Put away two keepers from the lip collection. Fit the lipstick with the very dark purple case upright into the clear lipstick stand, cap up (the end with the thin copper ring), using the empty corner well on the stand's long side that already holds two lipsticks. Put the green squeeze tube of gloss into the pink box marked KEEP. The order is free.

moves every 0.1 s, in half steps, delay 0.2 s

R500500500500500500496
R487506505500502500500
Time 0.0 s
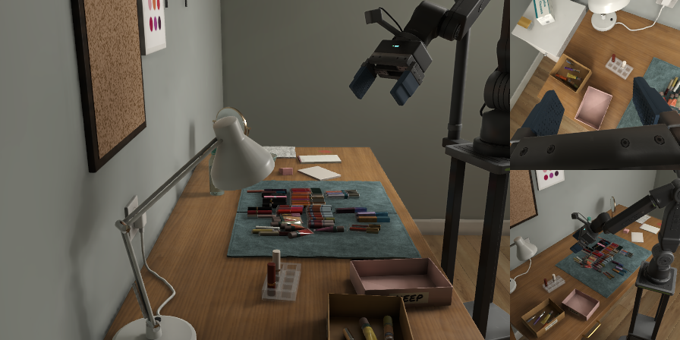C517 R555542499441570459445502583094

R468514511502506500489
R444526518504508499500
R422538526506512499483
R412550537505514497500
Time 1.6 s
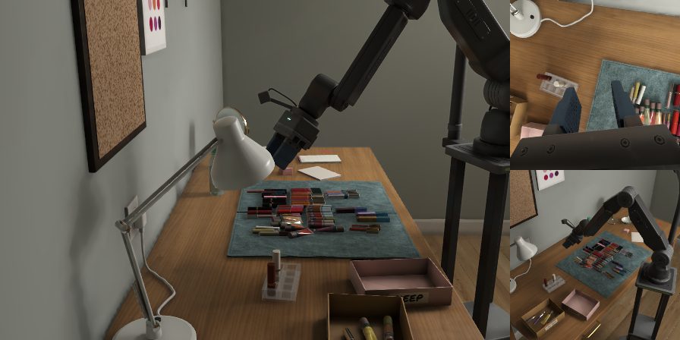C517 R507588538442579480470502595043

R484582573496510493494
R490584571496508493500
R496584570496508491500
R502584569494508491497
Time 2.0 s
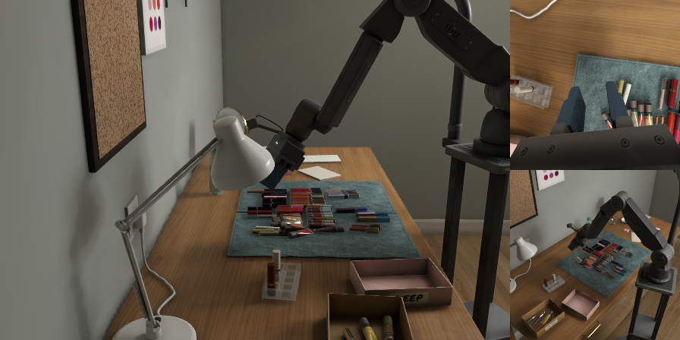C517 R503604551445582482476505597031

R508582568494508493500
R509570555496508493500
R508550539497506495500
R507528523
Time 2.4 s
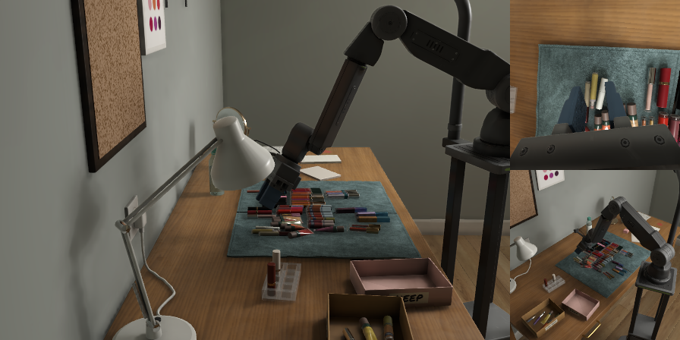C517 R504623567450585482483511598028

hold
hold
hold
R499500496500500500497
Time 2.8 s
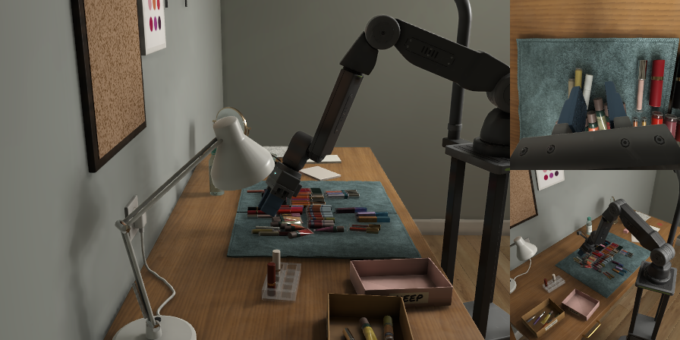C517 R505627570451585482484512598028

R501504494500498500500
R501514496
R500522498500500500497
R500524500
R502520500
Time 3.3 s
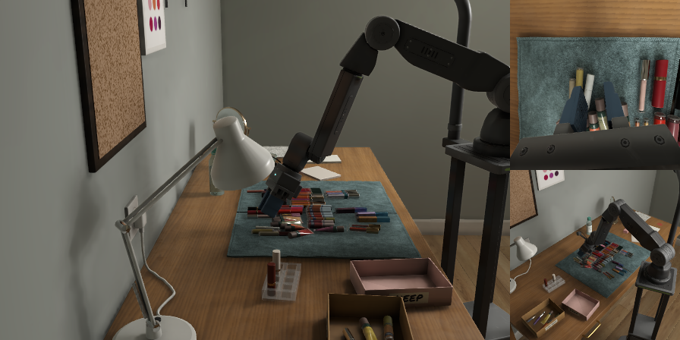C517 R505629569451585481483512598022

R508512500
R515504503
R519500504
R517500503500500500497
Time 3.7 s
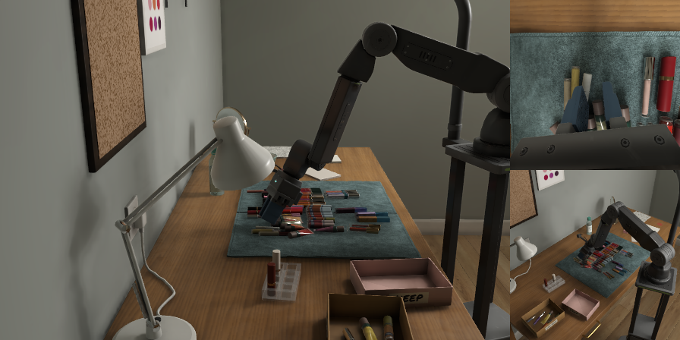C517 R506632569451585481483512598022

R506504501
R496506501
R492510500
R494510499
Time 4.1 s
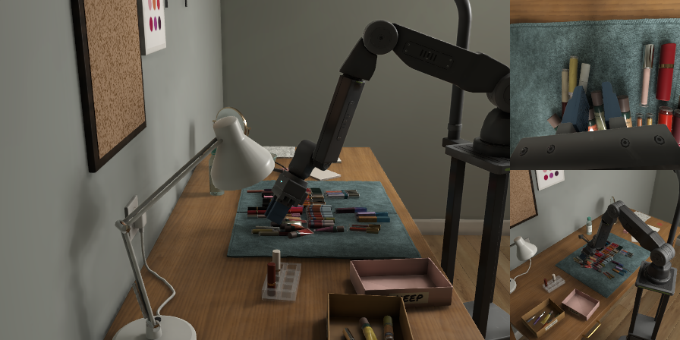C517 R509632570451585481483512598019

hold
hold
R498500500500500500497
hold
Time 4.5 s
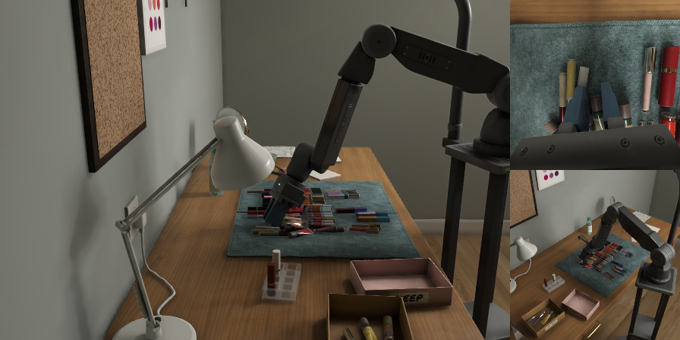C517 R508634570451585481483512598019

R500500500
R500500500500500500497
hold
R500500500500500500497
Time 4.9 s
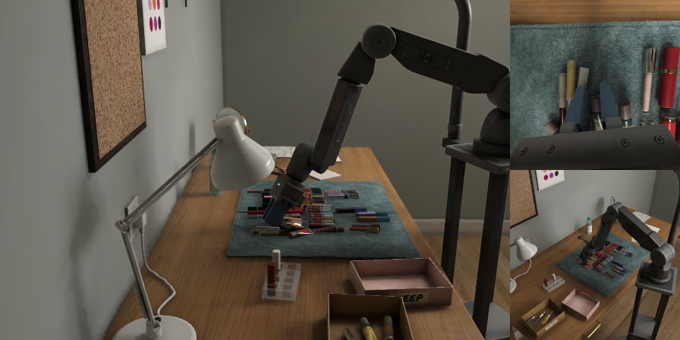C517 R508634570451585481483512598014

hold
hold
R500498500
R500490500
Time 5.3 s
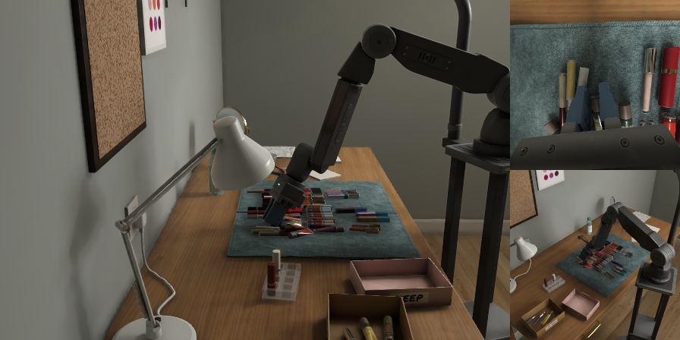C517 R508634570451585481483512598014

R500478500
R500464500
R500456500
R500454500
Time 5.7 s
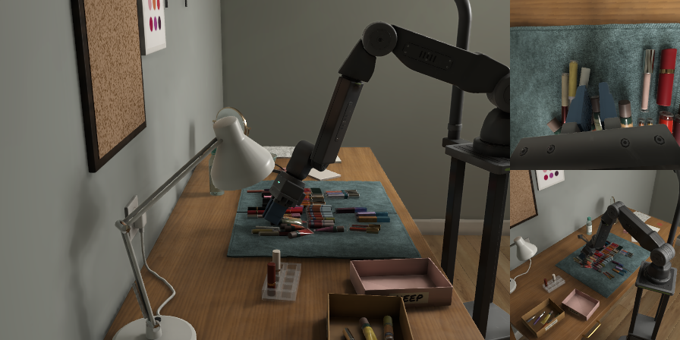C517 R508631570451585481483512598014

R500460500
R500476500
R500492500
hold
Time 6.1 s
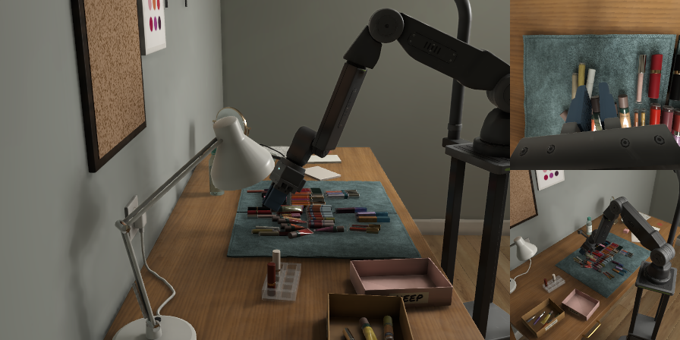C517 R508623570451585481483512598014

R500500500
R501500496
R504496479498498500500
R505492456498496500500
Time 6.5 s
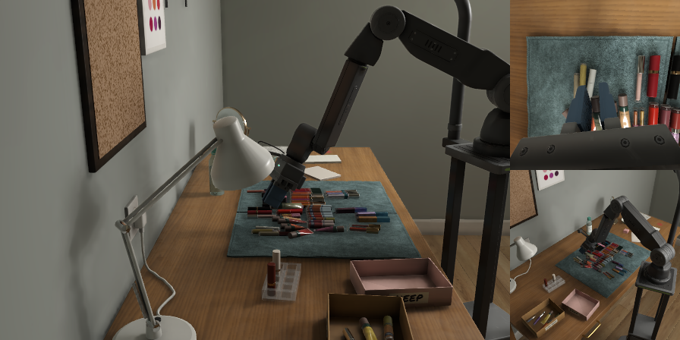C517 R508621569451585481483512598014

R507490427496492501500
R514488407496490501500
R522486397496490499500
R527486394496490499500
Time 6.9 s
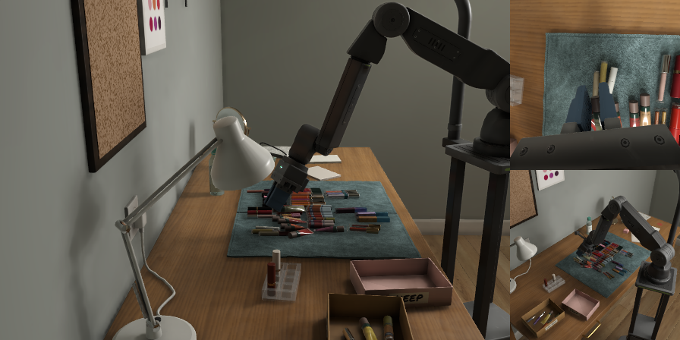C517 R509619555451584477478514597014

R532486395496490501500
R538488398496490501500
R543490401496490501500
R549494402498490498500
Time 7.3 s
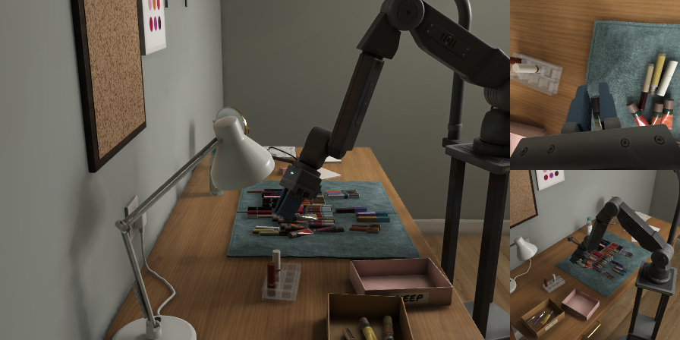C517 R516616533453584471471517594014

R556496405498490498500
R561498410498490498500
R566498415500490500500
R571500418500490500500
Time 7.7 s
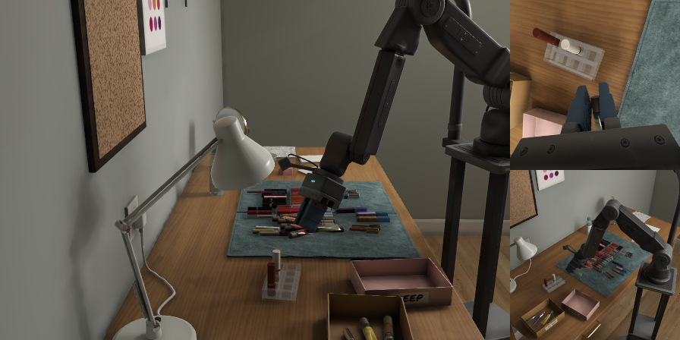C517 R528615513456583466465518592014

R578504425500488500500
R582506430502488500500
R587506435504490497500
R588512441504490497500
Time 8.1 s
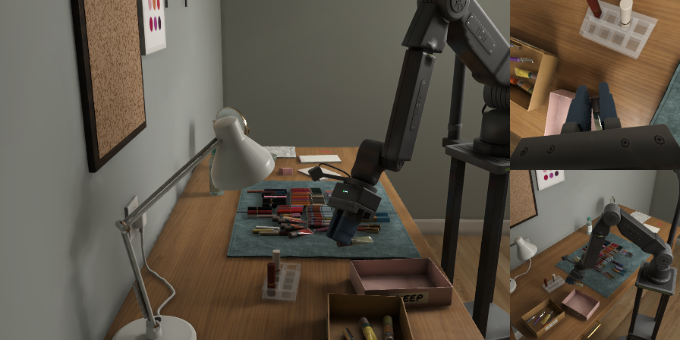C517 R544616496459584464457517589014

R575530456502492500500
R556550472502494500500
R530564486
R511566494500498500500
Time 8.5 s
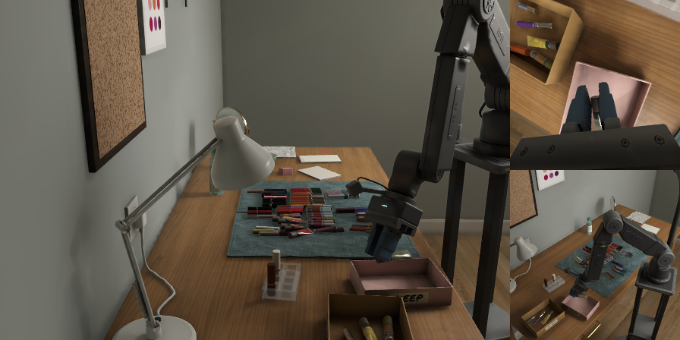C517 R560622486461585463453516587014

R502554500
R500536500500500500511
hold
R500504500
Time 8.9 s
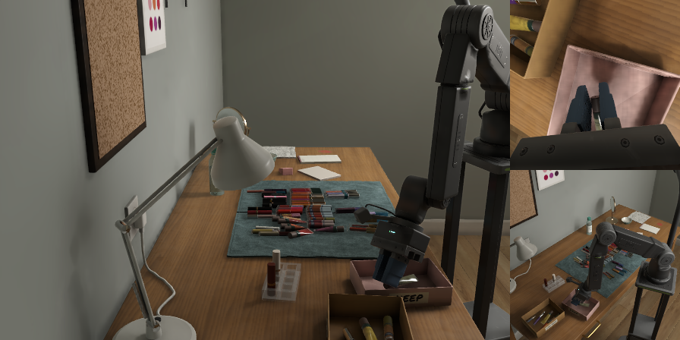C517 R561634485461585463452516586014

hold
hold
hold
hold
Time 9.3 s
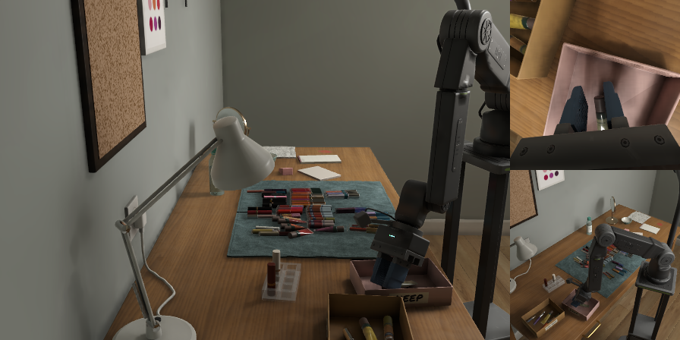C517 R561634485461585463452516586025

hold
R500478500
R496452503
R484424511500502502500
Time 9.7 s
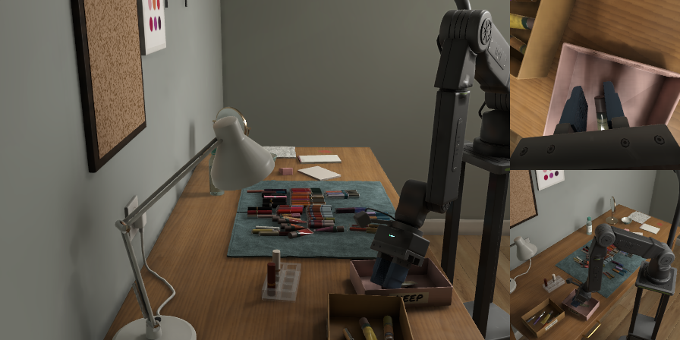C517 R561632486461585463452516586025

R464414526500504502500
R435438550499510504500
R409472572500514508500
R400492588500514510500
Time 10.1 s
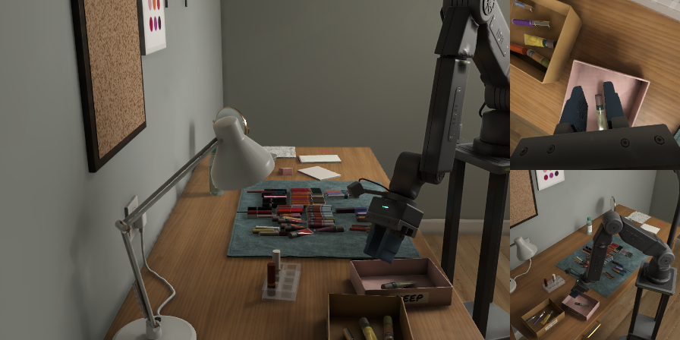C517 R553617491459584465455515588025

R406496597500514508500
R413498604500514508500
R418498609502514510503
R428500615502514510500
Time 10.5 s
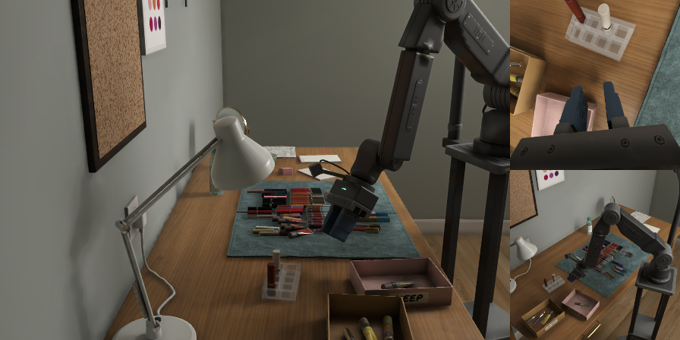C517 R533616512450581469463513592025

R437502619502514510500
R443502622504516507500
R450502625504514507500
R459504629504514507500
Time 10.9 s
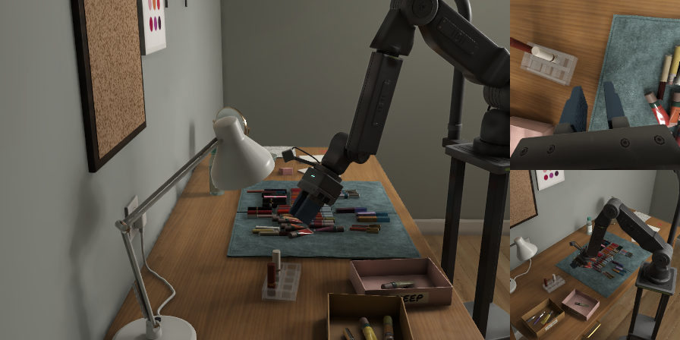C517 R519616537442578476473509596028

R468506631504514507500
R478508633506514507500
R485508634506514507500
R493508634506514507500
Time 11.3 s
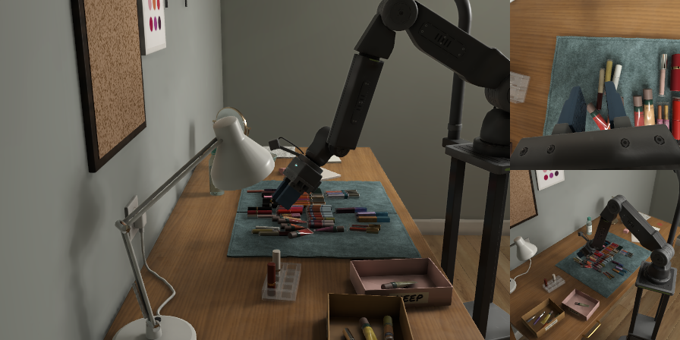C517 R512617565436576484482505598028

R501510635507514505500
R511512633507512505500
R519512633507512505500
R525512632507514505500
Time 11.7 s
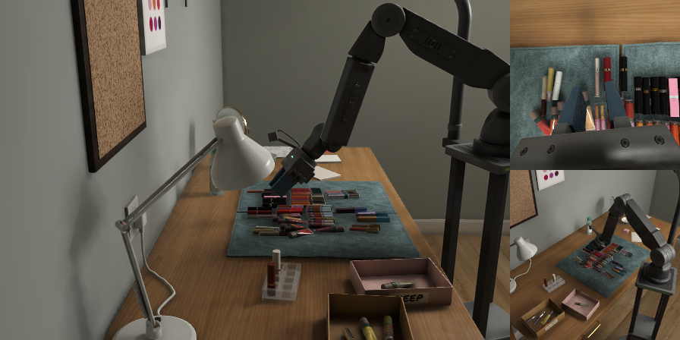C517 R513619594432573494491500600028

R533512628507514503500
R537512621507512503500
R539512608505510503500
R531510579505508503500
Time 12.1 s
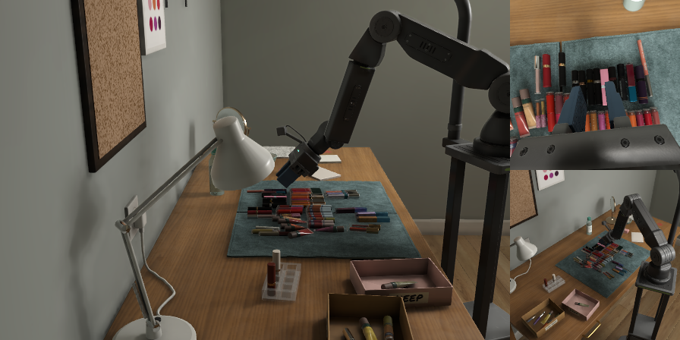C517 R518621618430572503499496600028

R519506553504506501500
R509502525
R504500507
R500500500
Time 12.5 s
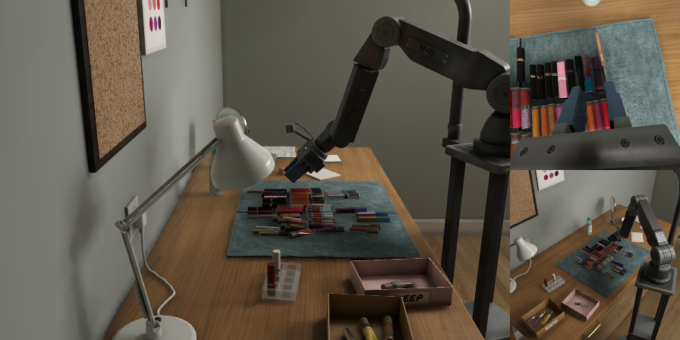C517 R524623634430571508504493600028

hold
R498502500500500500493
R488514502
R480526502
R480530502
R484530501500500500495
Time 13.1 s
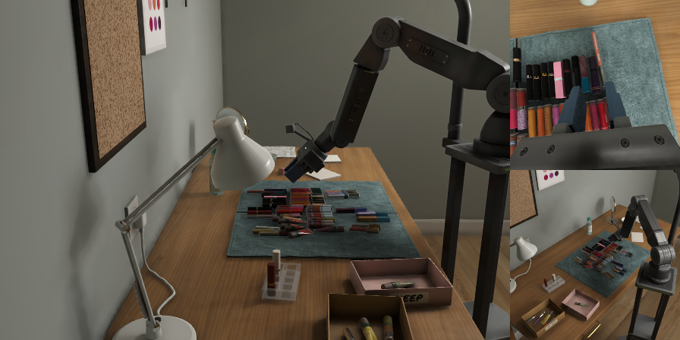C517 R523625634430571508505493600028

R490526500
R494520499
R492510500
R486502501
